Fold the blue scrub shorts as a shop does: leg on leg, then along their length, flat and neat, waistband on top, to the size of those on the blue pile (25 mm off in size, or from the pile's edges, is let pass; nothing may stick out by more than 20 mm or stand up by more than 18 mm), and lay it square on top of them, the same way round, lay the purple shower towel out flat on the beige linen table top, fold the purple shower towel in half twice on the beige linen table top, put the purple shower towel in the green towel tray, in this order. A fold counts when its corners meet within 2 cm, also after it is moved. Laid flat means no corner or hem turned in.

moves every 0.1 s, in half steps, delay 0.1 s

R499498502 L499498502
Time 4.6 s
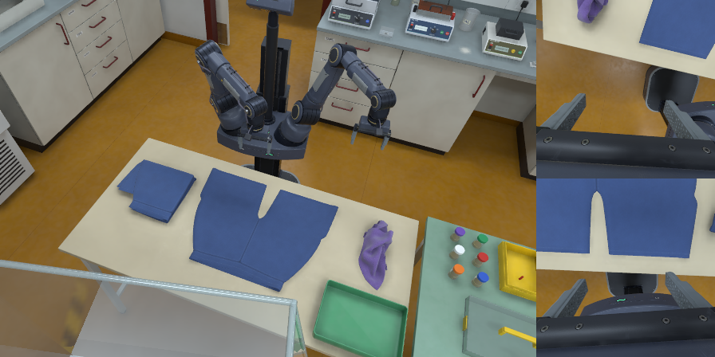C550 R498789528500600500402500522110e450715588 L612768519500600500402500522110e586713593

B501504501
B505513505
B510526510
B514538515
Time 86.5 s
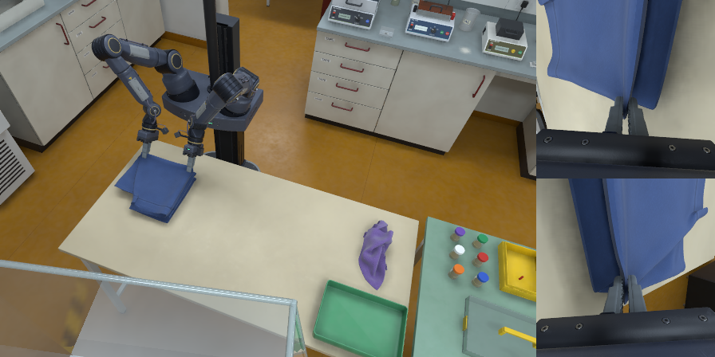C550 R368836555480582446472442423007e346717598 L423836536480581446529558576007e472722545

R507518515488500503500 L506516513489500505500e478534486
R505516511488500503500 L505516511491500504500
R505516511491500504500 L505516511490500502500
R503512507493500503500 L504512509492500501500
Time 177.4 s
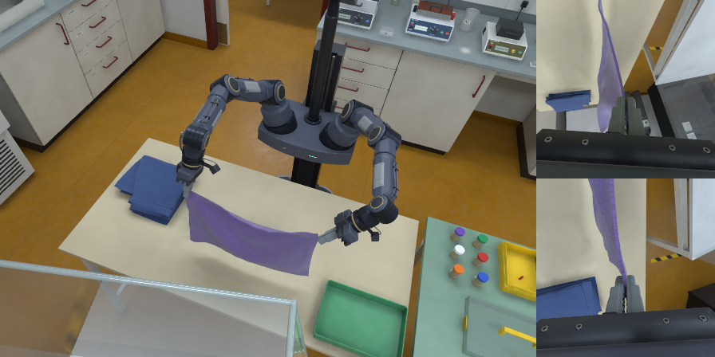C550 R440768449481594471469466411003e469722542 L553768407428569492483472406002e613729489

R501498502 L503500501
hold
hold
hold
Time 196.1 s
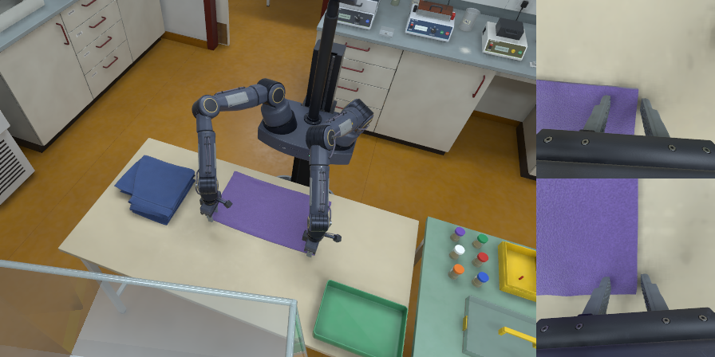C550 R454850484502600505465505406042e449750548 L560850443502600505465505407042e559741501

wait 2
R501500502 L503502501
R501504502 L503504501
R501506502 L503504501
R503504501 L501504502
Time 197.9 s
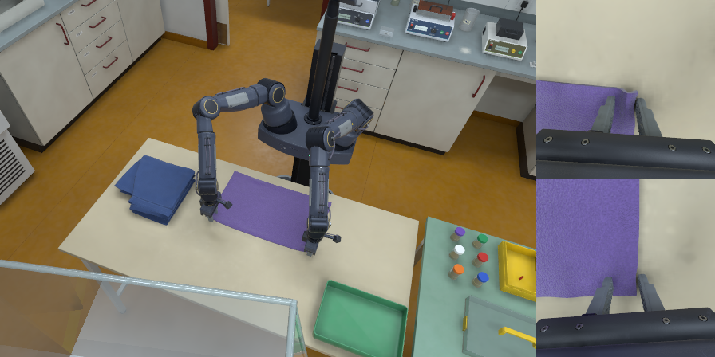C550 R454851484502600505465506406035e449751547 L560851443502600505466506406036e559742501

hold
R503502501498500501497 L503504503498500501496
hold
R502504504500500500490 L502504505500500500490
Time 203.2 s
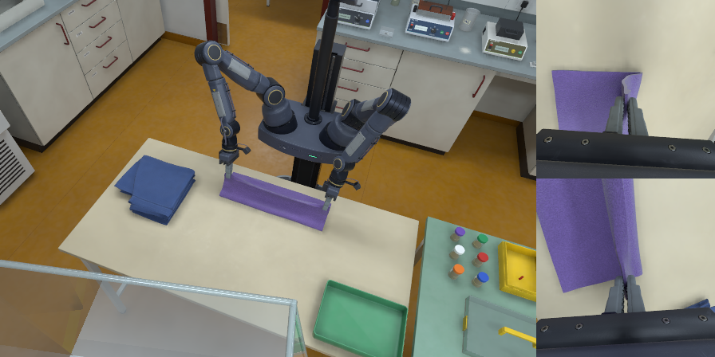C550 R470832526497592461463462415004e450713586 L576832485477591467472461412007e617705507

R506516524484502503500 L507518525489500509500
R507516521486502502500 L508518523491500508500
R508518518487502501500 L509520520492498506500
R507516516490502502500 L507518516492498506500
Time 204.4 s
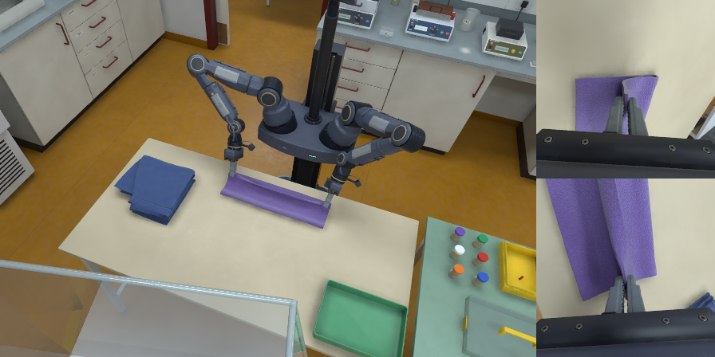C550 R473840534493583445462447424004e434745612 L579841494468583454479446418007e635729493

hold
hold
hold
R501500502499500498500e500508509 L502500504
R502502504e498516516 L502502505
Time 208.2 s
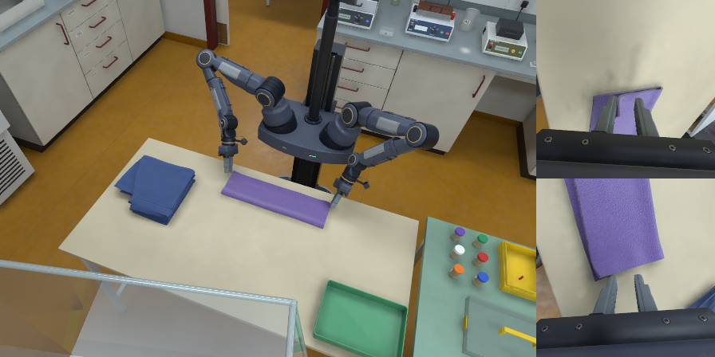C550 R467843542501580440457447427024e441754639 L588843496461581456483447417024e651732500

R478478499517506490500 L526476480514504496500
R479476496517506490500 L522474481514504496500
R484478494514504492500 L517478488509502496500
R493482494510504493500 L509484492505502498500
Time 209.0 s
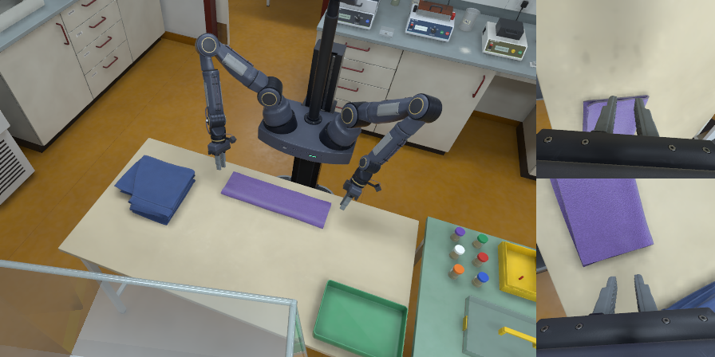C550 R459835541508589456447466422024e447716608 L596835489464588469478460411024e649712513

R500486496507502495500e498508514 L504486494504500498500
R501492497505500496500e498502505 L501490497504500498500
hold
hold
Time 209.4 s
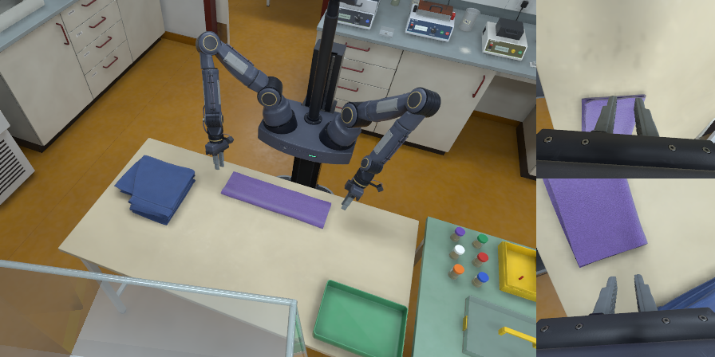C550 R458832539509591460445471422024e447716610 L597832487464590473477464410024e647708516

hold
R501498502
hold
R499498503 L499498503500500500523
R495496504 L495498502499502498500
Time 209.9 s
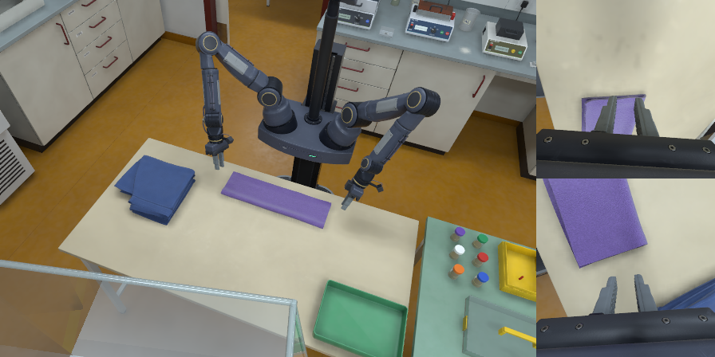C550 R458832539509591460445471422024e447716610 L596832487464590473477464409024e647708516

R487494506501500497500 L489496505499506498500
R480490509 L479494507498508496500
R471488513501500497500 L469492509498512495500
R463486514503500497500 L460490509499516494500
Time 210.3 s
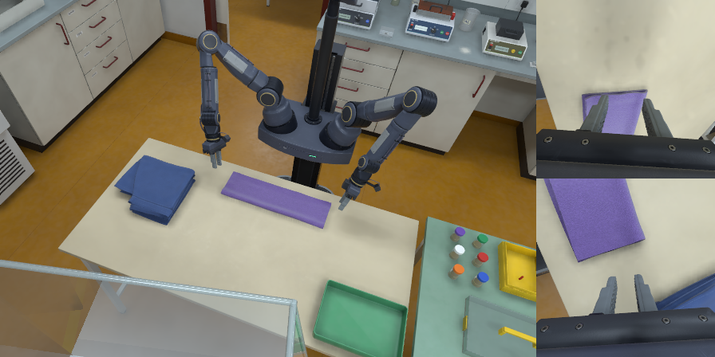C550 R455830540511591461444473422024e447718615 L593831488465590474472464411047e643707515

R455480518503498497500 L451490513500518491500
R448476521502498495500 L441488515498522490500
R444476522502500495500 L432488519499526487500
R444476522502500495500 L422488521498530486500
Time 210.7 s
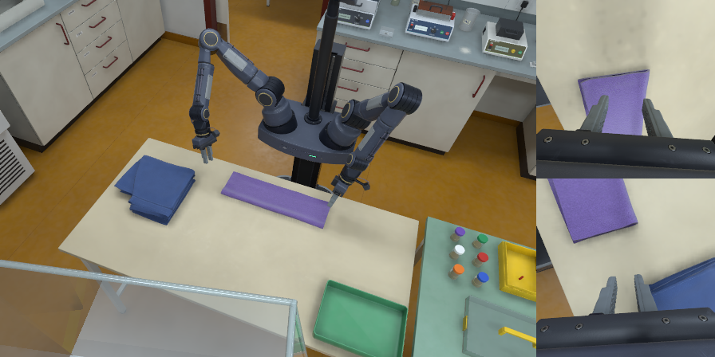C550 R444826544514592462444476421024e447723625 L581829491468592479456466417047e628702513

R448478521503498497500 L414488523498532486500
R452480521503498497500 L412488523498534486500
R460482518503500497500 L412490523498534486500
R468484512501500497500 L415492524498532486500
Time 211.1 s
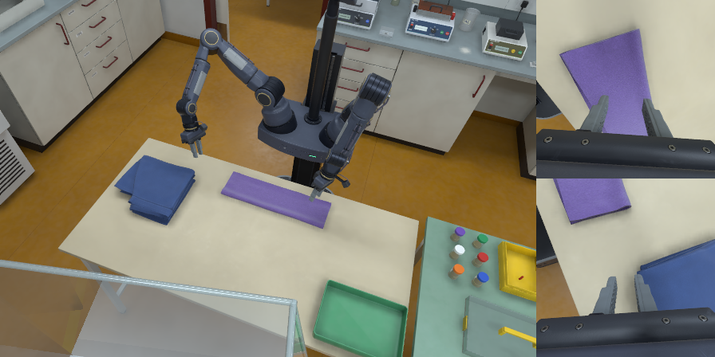C550 R432822549518592465444480420024e448726631 L562827496474595485434471431047e601697517

R477488508 L415494524498532486500
R488492507502500499500 L415494524498534486500
R495496504 L416496524499534487500
R501496502500500500500 L415498526499532487500
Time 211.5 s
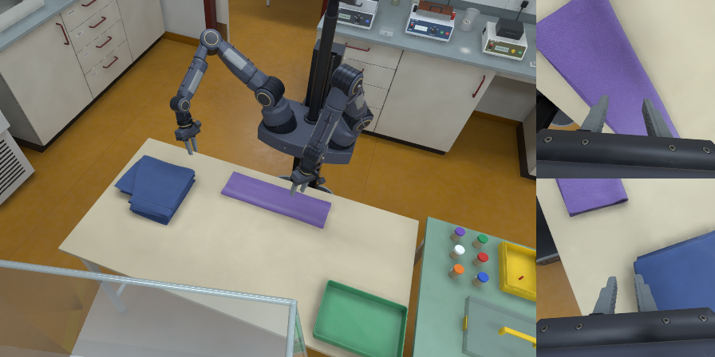C550 R428820550519592466444481420024e447727632 L543826501482598489416479450047e578696528

R503498501 L418500527500530489500
L415502531501532488500e446522526
L416504533502532490500
L415504535502530490500
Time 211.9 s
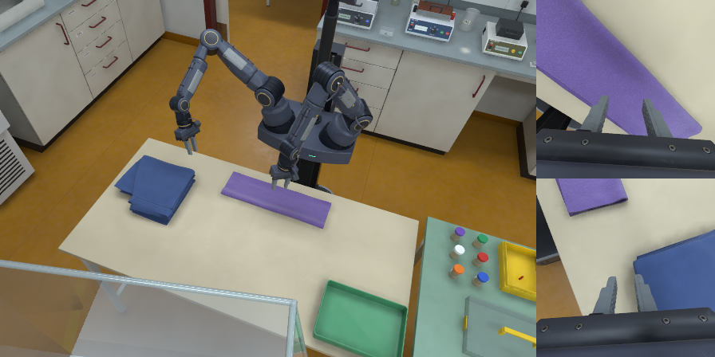C550 R428820550519592465444481420024e447727632 L524826508490599493405488472047e564700537

L417506539500530491500
L416508542500530491500
L418512543502530490500
L418514543502532490500
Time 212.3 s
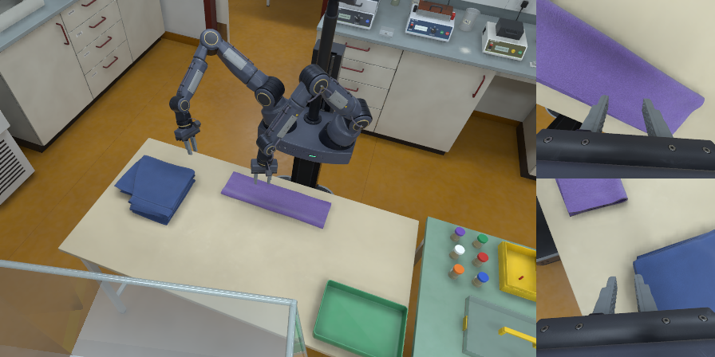C550 R428820550519592465444481420024e447727632 L505828516496600495400496495047e553708542

L421516539502530490500
L423516538503530492500
L427518537501530493500
L435518531501526493500
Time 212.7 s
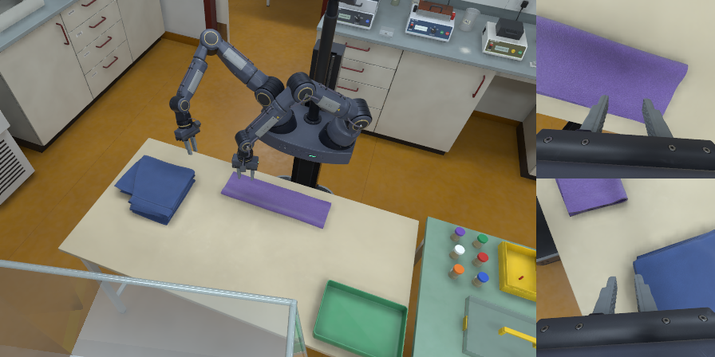C550 R428820550519592465444481420024e447727631 L487832525503600497402504518047e542719546

L443520525501520493500
L456526519499514494500
L465528515498510496500
L473528512499506498500
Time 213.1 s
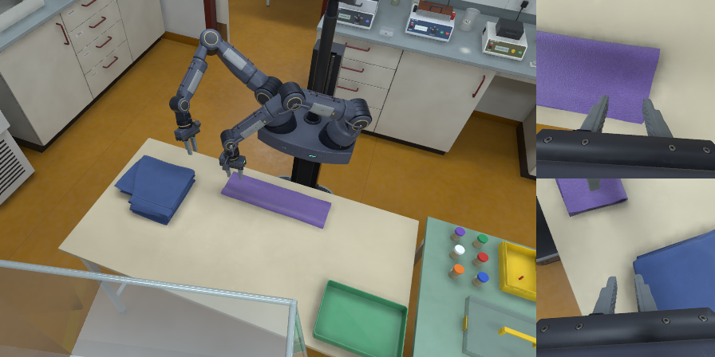C550 R428820550519592465444481420024e447727631 L476837530509600497406509532047e534732548

L482522508499504498500
L489516505
L495506502500502500500
hold
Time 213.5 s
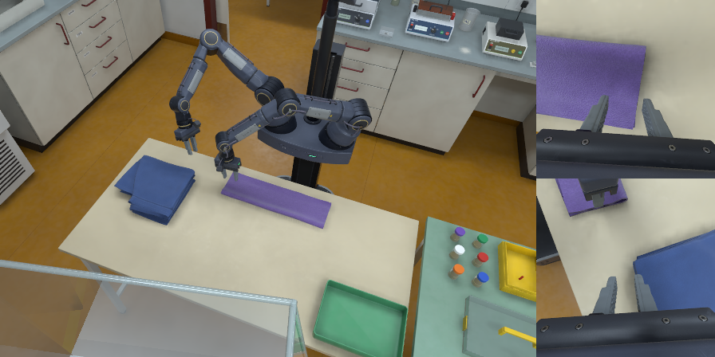C550 R428820550519592465444481420024e447727631 L471842532510599496407511534047e530741549

hold
hold
L503502501
L503508501
L504516500
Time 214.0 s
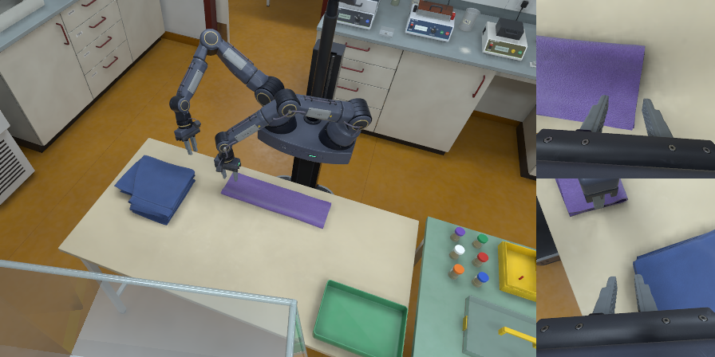C550 R428820550519592465444481420024e447727631 L471843532510599496407511535047e530742549

L504520500
L504524500501500502500
L503522501
L503516501
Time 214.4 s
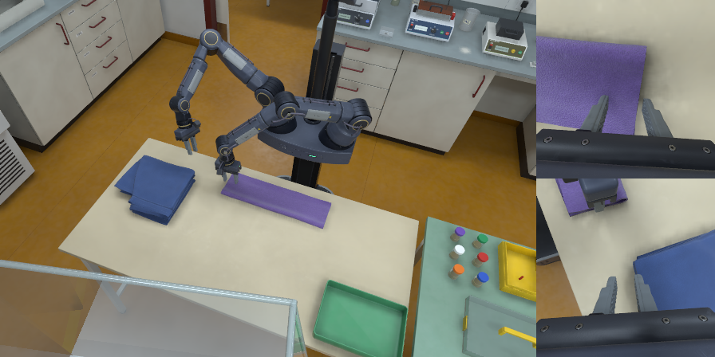C550 R428820550519592465444481420024e447727631 L472848531510599496407510535047e529744549

L503510501
hold
hold
hold
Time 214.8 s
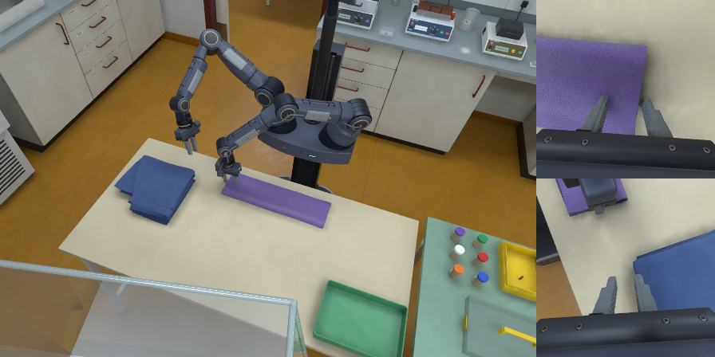C550 R428820550519592465444481420024e447727632 L472850531509599496407510535047e529746548

L503500501
L503502501
L504504500
L504506500
L503506501
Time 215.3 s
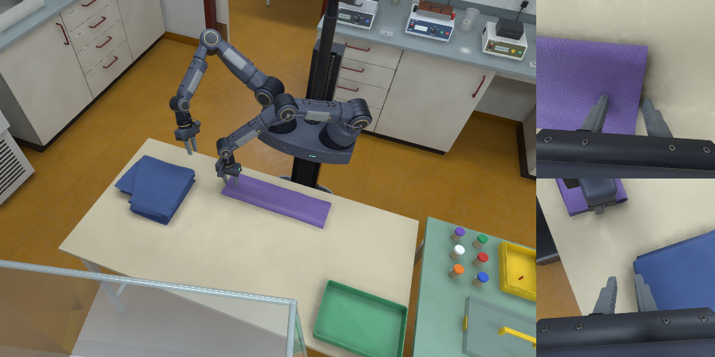C550 R428820550519592465444481420024e447727631 L472851531509599496407510535047e529746548

L503504501
L504504500500500500495
hold
L503504501
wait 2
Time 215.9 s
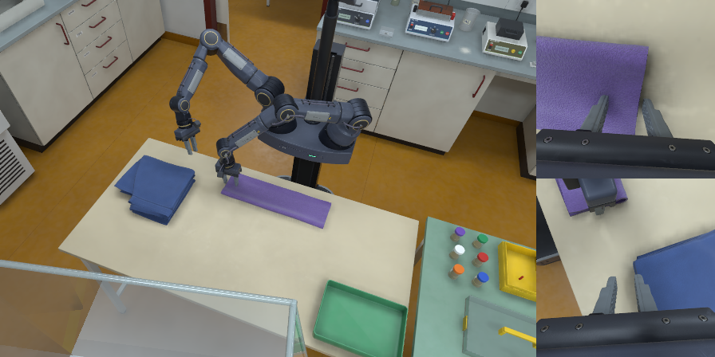C550 R428820550519592465444481420024e447727631 L472851531510599496407510535047e528747548

L503504501
L503506501501500502495
L504504500
L504504500501500502496
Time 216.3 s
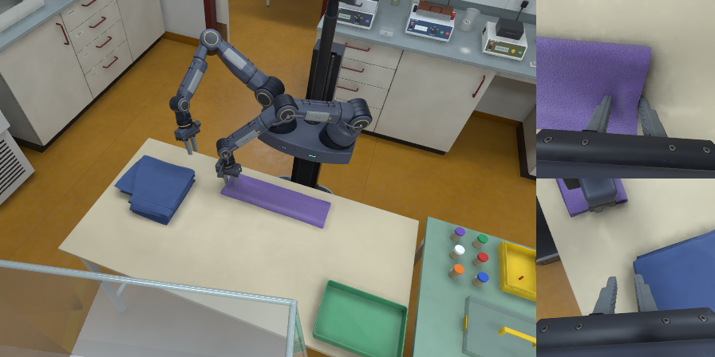C550 R428820550519592465444481420024e447727631 L472851531510599496407511535038e528747548

L506506499
L506504499498500501495
L506504499
L504504500501500502495
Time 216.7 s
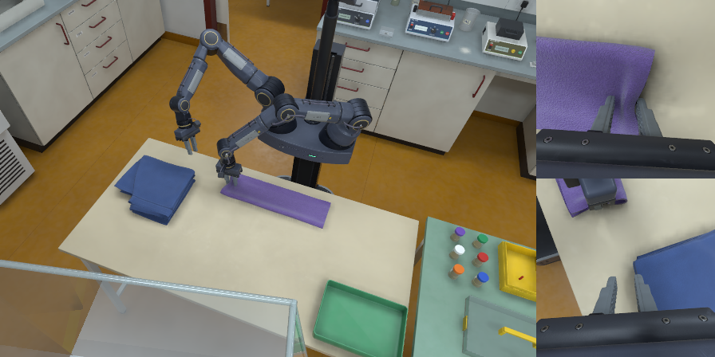C550 R428820550519592465444481420024e447727631 L473851531510599496407511535030e529746548

L506504499
L506504499501500502495
hold
L504504500500500500495
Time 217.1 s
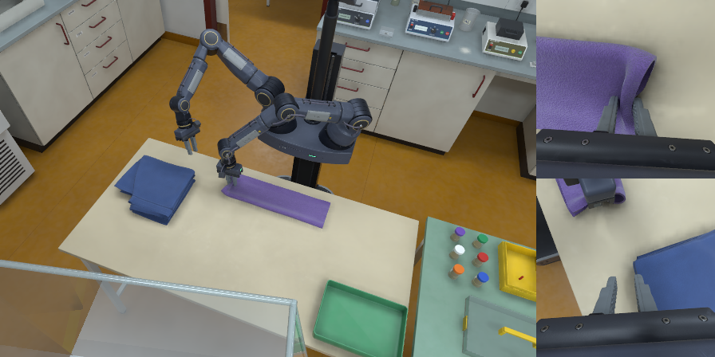C550 R428820550519592465444481420024e447727631 L473851531510599496407510535021e529746548

L506504499
L507506501500500500492
L509506500501500502492
L509506500501500502493
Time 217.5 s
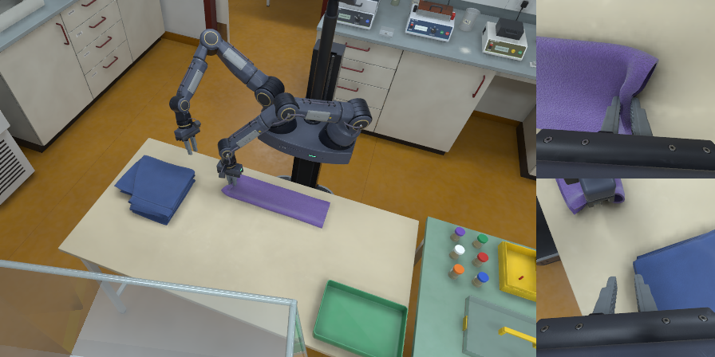C550 R428820550519592465444481420024e447727631 L474851530510599496407511535013e529745548

L514504498500500500493
L514504498500500500494
L509506500500500500494
L506506499500500500495
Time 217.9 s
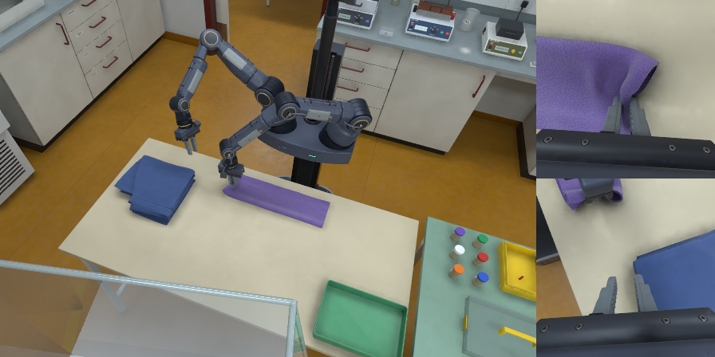C550 R428820550519592465444481420024e447727631 L475850530509600496407510535011e530743547

L504504500
hold
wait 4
L504496500
L507494501
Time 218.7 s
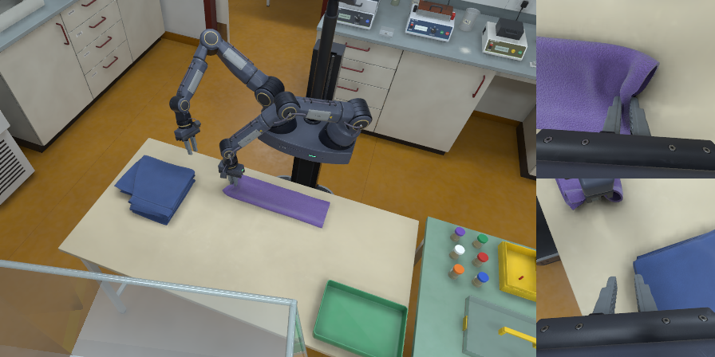C550 R428820550519592465444481420024e447727631 L475850530509599496407510535011e530743547

L511486500501500502500
L513476499
L514462498502498504500
L519452498
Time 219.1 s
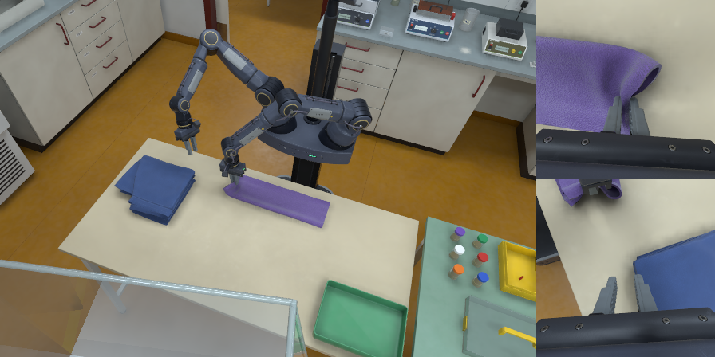C550 R428820550519592465444481420024e447727631 L477846529508600497407509535010e531739547

L523448497502500504500
L525448493502500504500
L529454492502500504500
L529458492502500505500
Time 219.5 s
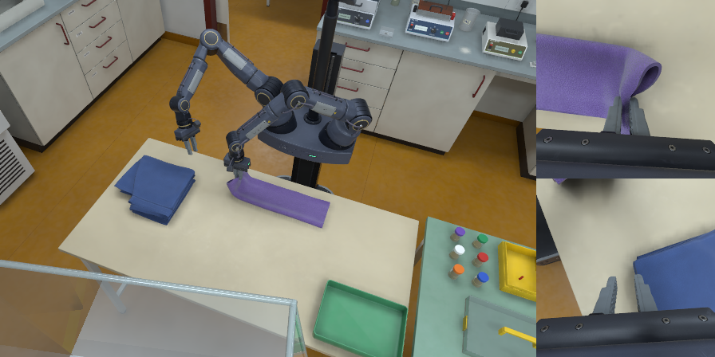C550 R428820550519592465444481420024e447727632 L481835528505600498406505535010e536728546

L527464492
L522472495501500502500
L515482495
L510490498501500502500
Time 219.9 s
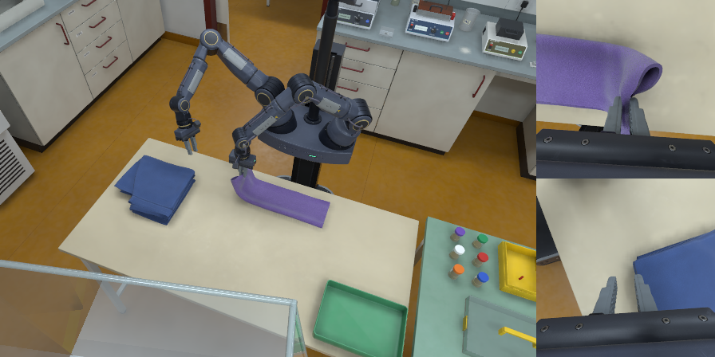C550 R428820550519592465444481420024e447727632 L486828526502600499406502535010e542719544

L506494499
hold
hold
L504498500
L506494499
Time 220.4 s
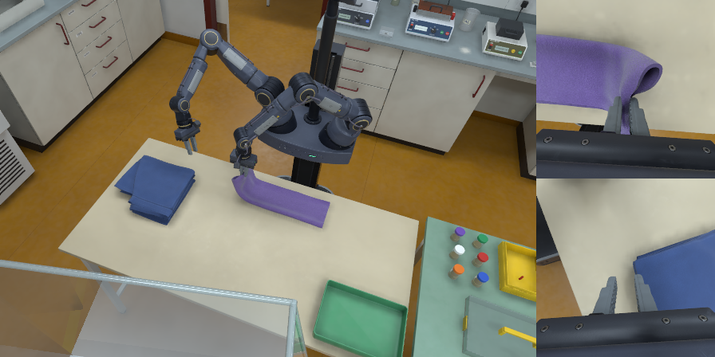C550 R428820550519592465444481420024e447727632 L487828526502600500406502535010e543718543

L508490499
L511486500501498502500
L514482498502498504500
L517478495500500504500
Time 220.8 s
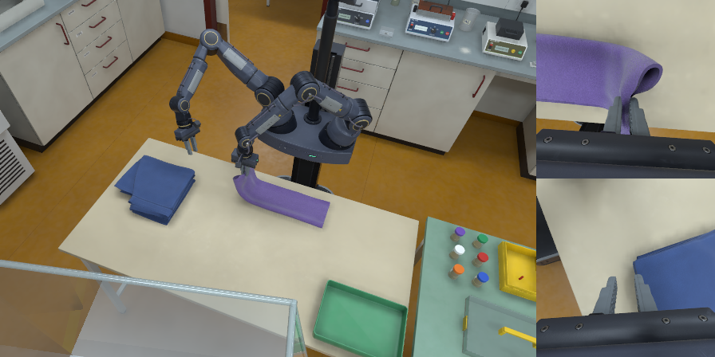C550 R428820550519592465444481420024e447727632 L489825525501600500406501534010e545716543

L521474493500500504500
L525470493502500504500
L529468492502500505500
L531466491502500505500
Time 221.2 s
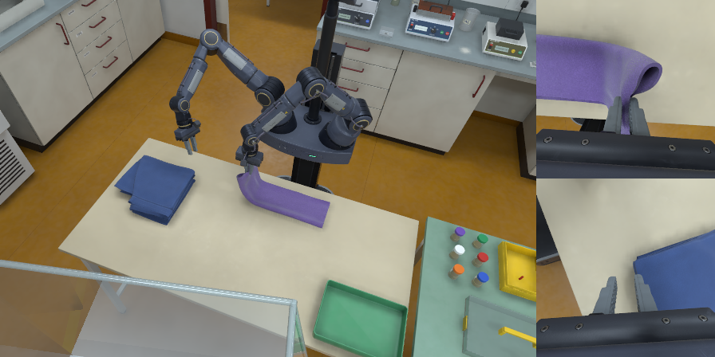C550 R428820550519592465444481420024e447727632 L493820523498600501406497534010e550710542

L537466490502500505500
L543466488503500507500
L546468484504500509500
L550470485504500509500
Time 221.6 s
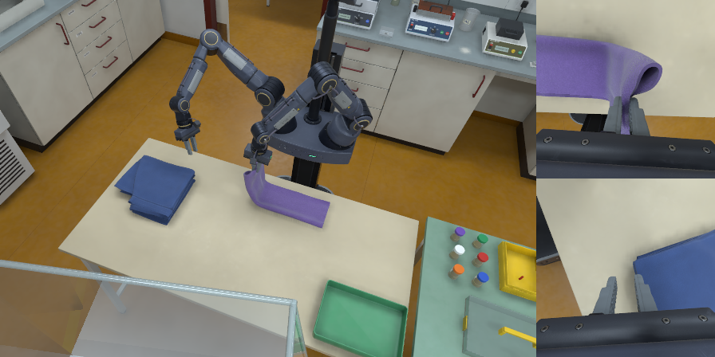C550 R428820550519592465444481420024e447727632 L501813521492600503407492535009e560703539

L554474483502500510500
L557476481502500510500
L559478481505500511500
L561480480505500511500
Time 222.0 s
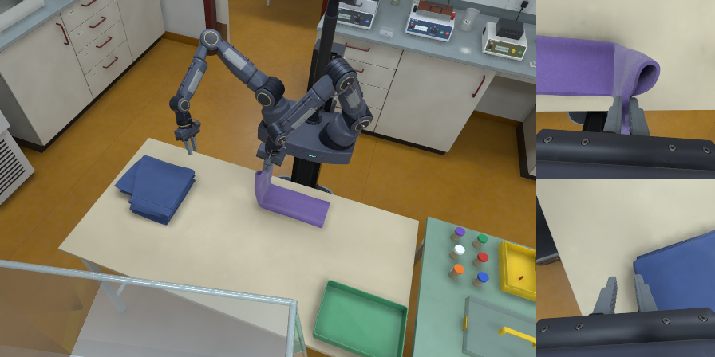C550 R428820550519592465444481420024e447727632 L513807516484599505408483534009e573696535

L564484481505500511500
L562490482505500511500
L557498481504500514500
L557504481505500515500
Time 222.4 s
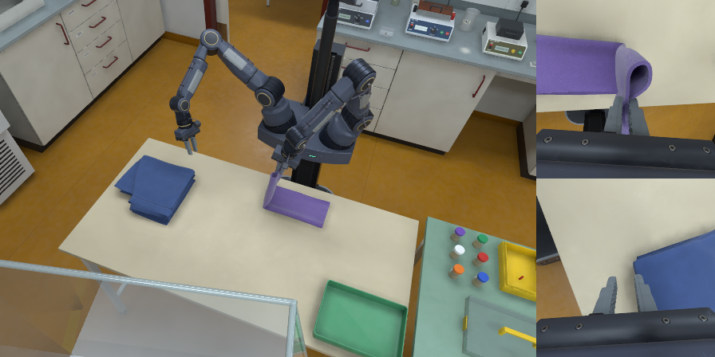C550 R428820550519592465444481420024e447727632 L526805511476597509409474534009e588692530

L557510481506500515500
L557516481506500515500
L557520481505500515500
L555522482505500515500
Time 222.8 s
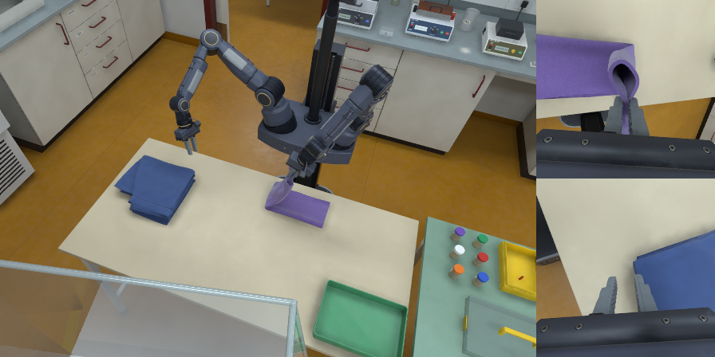C550 R428820550519592465444481420024e447727632 L538808507465593513413463532009e603693523

L554526483506500515500
L549526483506500515500
L547530484505500515500
L546534484505500515500
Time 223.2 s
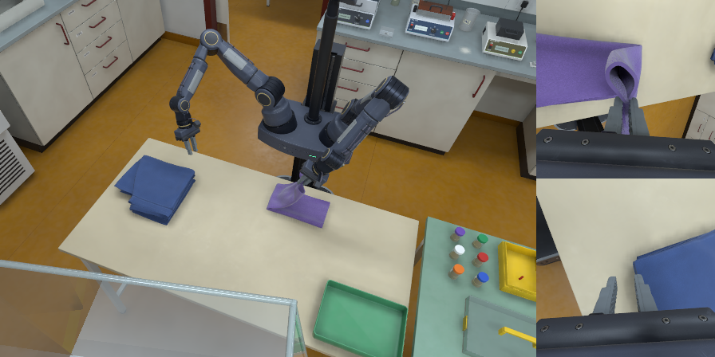C550 R428820550519592465444481420024e447727632 L549813502455588517418452530008e616698515

L545538487505500515500
L540542487505500515500
L536540488506500515500
L535538489506500513500
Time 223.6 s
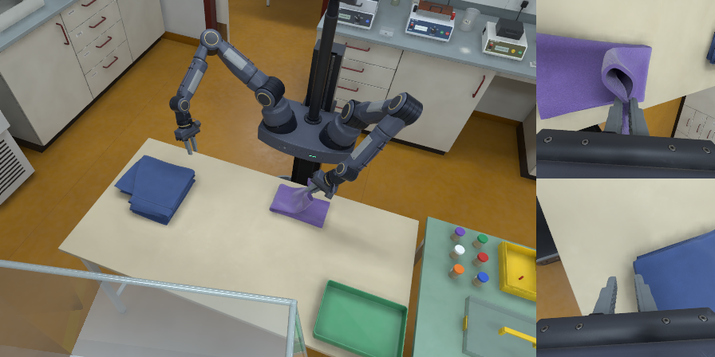C550 R428820550519592465444481420024e447727632 L558822499445581520424442528008e629708506

L531536491503500512500
L526530491503500512500
L525526491504500509500
L522526495503500507500
